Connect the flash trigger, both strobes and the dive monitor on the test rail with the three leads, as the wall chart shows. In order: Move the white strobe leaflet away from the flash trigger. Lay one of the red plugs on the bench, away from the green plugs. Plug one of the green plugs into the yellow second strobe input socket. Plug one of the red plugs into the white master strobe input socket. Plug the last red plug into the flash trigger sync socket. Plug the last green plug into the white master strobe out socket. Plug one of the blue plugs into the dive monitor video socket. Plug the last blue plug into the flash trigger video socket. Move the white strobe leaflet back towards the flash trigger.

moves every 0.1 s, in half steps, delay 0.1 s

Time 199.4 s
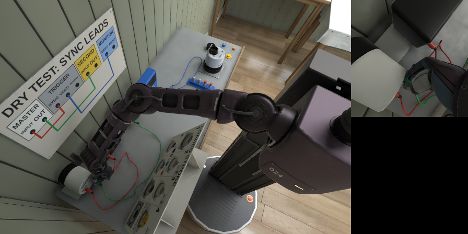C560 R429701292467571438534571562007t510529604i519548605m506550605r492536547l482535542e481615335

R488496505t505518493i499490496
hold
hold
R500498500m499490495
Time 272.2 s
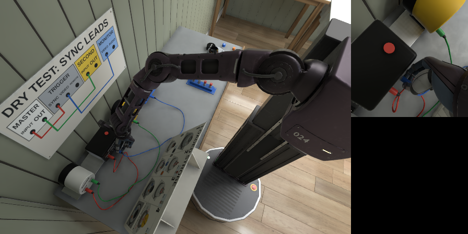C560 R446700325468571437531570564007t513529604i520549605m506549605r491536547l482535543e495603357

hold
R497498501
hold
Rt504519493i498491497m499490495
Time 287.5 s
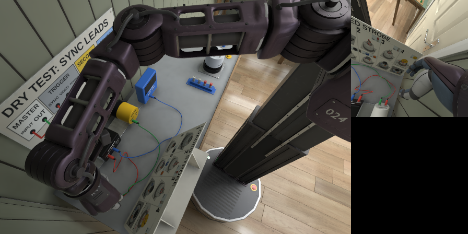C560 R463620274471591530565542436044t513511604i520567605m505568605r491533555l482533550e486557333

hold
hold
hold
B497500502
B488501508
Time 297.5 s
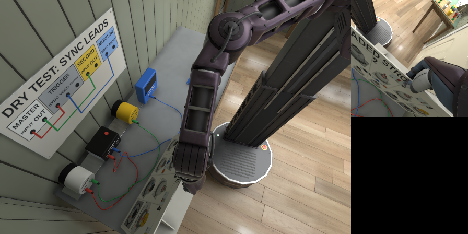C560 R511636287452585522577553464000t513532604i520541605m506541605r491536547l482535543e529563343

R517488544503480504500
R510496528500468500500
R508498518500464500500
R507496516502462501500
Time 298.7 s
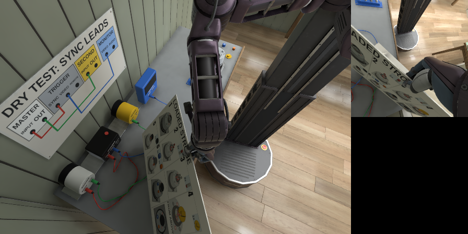C560 R514633301446582482578557526000t513531604i520541605m506540605r491536547l482535543e522558361

R495496518500464500500
R495496518500462500500
R494496515499462502500
R492498514499462502500
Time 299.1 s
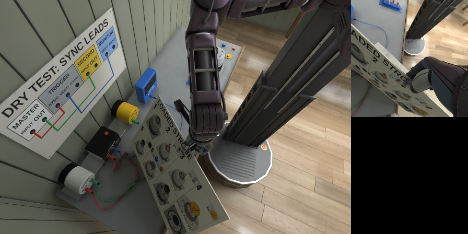C560 R513633304452582469570557544000t513531604i520541605m506540605r491536547l482535543e522558365

R492498514499462502500
R491496511499462502500
R489496512500462500500
R489498512500462500500e498490508
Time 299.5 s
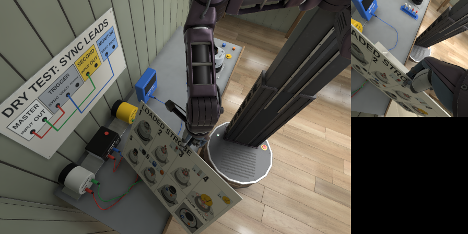C560 R511633306462582457554557561000t513531604i520541605m506541605r491536547l482535543e521557368

R490498510499462502500e498490508
R488496509499462502500
R488496509499462502500
R487496507499462502500
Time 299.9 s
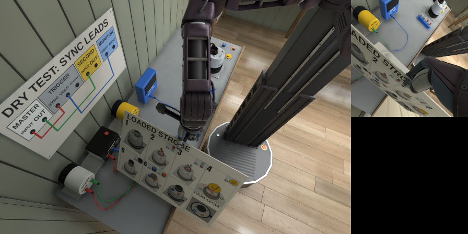C560 R508633308476582448535557574000t513531604i520541605m506541605r491536547l482535543e521555371

R486498504499462502500
R486498504500464500500
R486496504498464499500
R485496503497462501500
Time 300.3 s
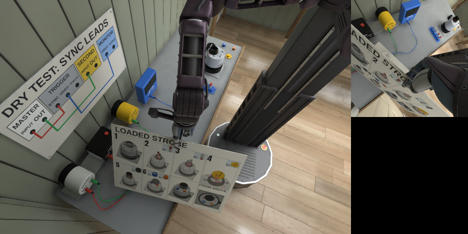C560 R505633309492582444512557581000t513531604i520541605m506540605r491536547l482535543e521555372

R486496501499462502500
R487498499499462502500t507542469i493479487m497479485
R488498498500462500500
R486496497500462500500
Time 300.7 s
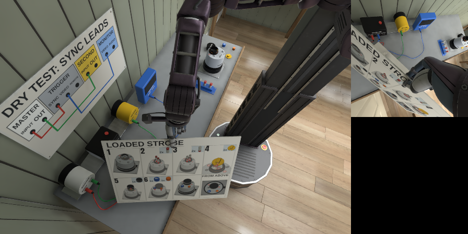C560 R502633309508582443489557581000t513531604i520541605m505540605r491536547l482535543e521556372

R486496497497462501500
R487498495497462501500
R488498493500462500500
R489496491500462500500
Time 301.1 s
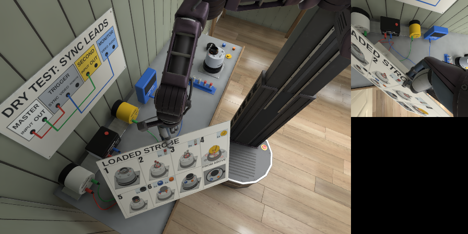C560 R499633308524582448466558575000t513532604i520541605m505540605r491536547l482535543e521556371

R489496491497462501500
R490496492497462501500
R491496491500462500500
R490496490500462500500
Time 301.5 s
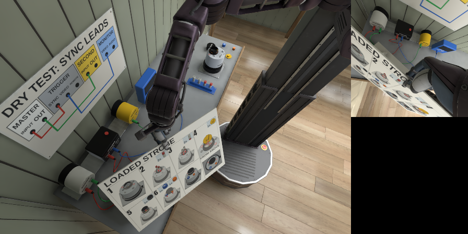C560 R496633306537582456447558562000t513532604i520541605m505541605r491536547l482535543e521557368

R492498486500462500500
R492498489500462500500
R490498497498466499500
R486496508498470499500
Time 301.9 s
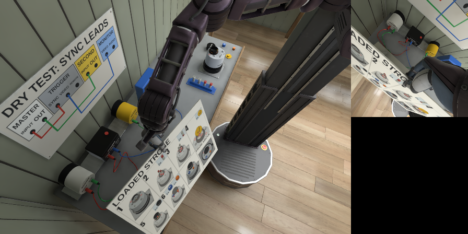C560 R494633304548582469431557545000t513532604i520541605m505540605r491536547l482535543e522559362

R482496524499476502500
R475496541499482502500
R468496558500490500500
R464496569
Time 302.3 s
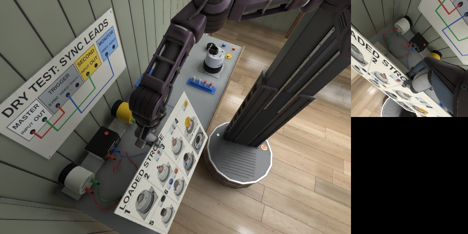C560 R490633308553582478424557531000t513532604i520541605m505541605r491536547l482535543e522559364

R465502572
R467512568
R478536547
R488556525
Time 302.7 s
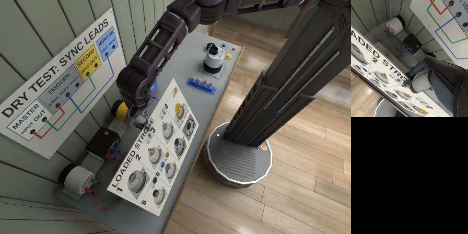C560 R481635323553582479424557530000t513531604i520541605m505541605r491536547l482535543e521559371

R498560508500498500500
R504554502
R504536500
R504522502
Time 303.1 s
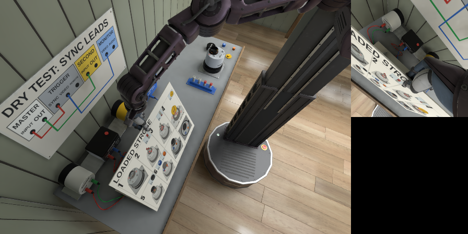C560 R479647326554582480423557529000t513531604i520541605m505541605r491536547l482535543e523566366

R504508502
R506506501
R507506499501500498500
hold
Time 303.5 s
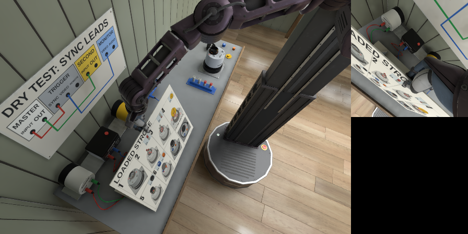C560 R479649327553582479423557529000t513531604i520540605m505540605r491536547l482535543e524569364

R507506499t505536479i495485492m498484490
Rt501513495i498495498m499494497
Rt500499500i500501500m500501500
Rt500497500i500503500m500503500
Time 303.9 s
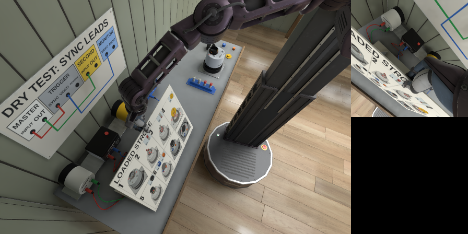C560 R479649326553582479424557530000t513529604i519540605m504540605r491536547l482535543e524569364

Rt500497499i501506500m501506500
Rt500487499i501522501m500521500r500500501l500500501
Rt501480499i501522500m500523500r500498505l500499505
Rt500482499i500517500r500499504l500499504
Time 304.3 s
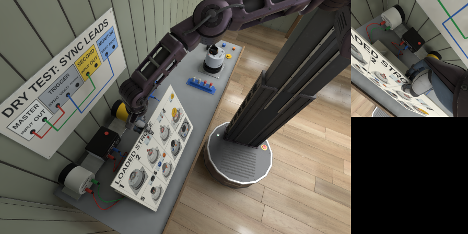C560 R480651326554582479424558530020t513520604i520553606m505553605r491536548l482535544e524569363

Rt500495501l500499502
Rt500503501m500503501r500500502l500500501
Rt500505501l501500501
Ri500501500
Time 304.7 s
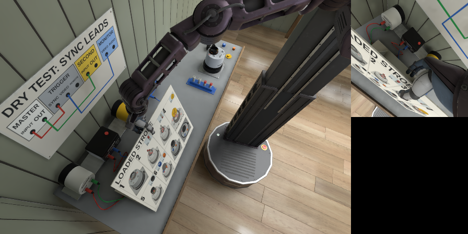C560 R480650326554582479424558530041t513511605i520565605m505566605r491534552l481533547e524569363

Rr500500502l501500501
Rl500500501
Rr500500502l500500501
Rl500500501
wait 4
R502496501
R496484503
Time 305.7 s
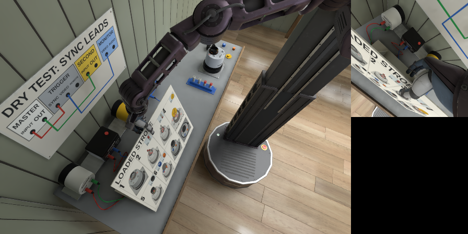C560 R480650326554582479424558530040t513513605i520565605m505566606r491534555l482533549e524569363

R490468506
R484450509
R484440509501500503500t500494500i500506500m500506500
R499442502504500509500t500482500i500518500m500518500
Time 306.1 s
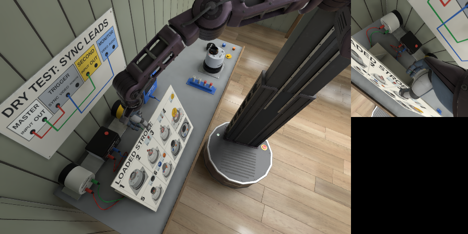C560 R476643328553582479424557530040t513513605i520566605m505566606r491534555l482533549e523566365

R521446491508500514500t500477499i500522500m500523500e488450542
R548456479512500520500m500517499e492452544
R572464469512500527500i500508499
R587466461515500531500
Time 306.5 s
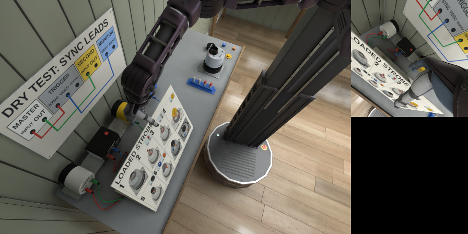C560 R484632324540591486416542534080t513490603i520589604m505589605r491534555l482533549e521555375

R588468460515500531500
R575476464512500527500
R561482468510500524500e499494472
R554486473508500518500e498474458
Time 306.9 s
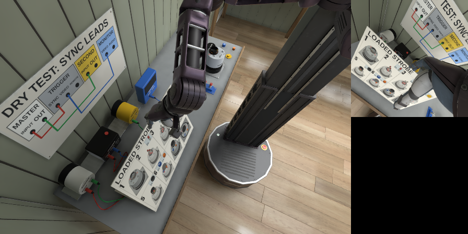C560 R499627317519598495409520537080t513489603i520588605m505590605r491534555l482533549e521553373

R553486474509498516500
R555482475511500517500
R548484479509500516500e516436422
R533486486507500513500e515450444
